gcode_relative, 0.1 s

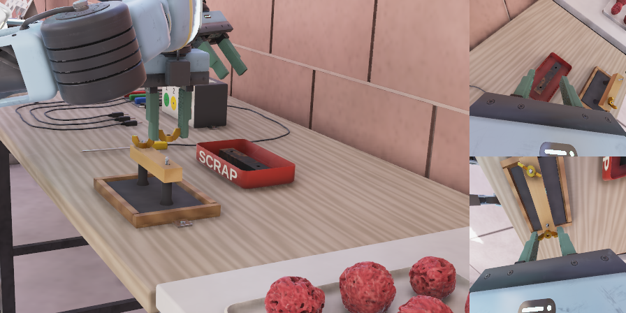R 474 -101 133, 1 1 -100, 96 28 1, 37. L 609 163 184, 51 -49 -71, -69 -72 0, 50. Base. Camera 387 -1215 415, 16 95 -28, 99 -16 4

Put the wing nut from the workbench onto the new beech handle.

T1 G91 G1 X-0.3 Y1.2 Z-5.3 A0.0 B0.0 C0.0 S0.0
